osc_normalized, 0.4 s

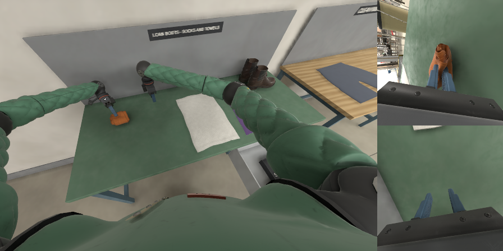R 820 141 321, 0 0 -100, -96 -29 0, 40. L 767 411 248, -65 -40 -64, 55 33 -77, 11. Base. Head -8 54. Camera 140 -5 915, 57 -9 -81, -14 -99 1

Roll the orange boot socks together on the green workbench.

[0.000, 0.001, 0.002, -0.002, 0.004, 0.000, -0.46, 0.000, 0.000, 0.000, -0.001, -0.004, -0.001, -0.02, 0.000, 0.000, 0.000, 0.000, 0.000]
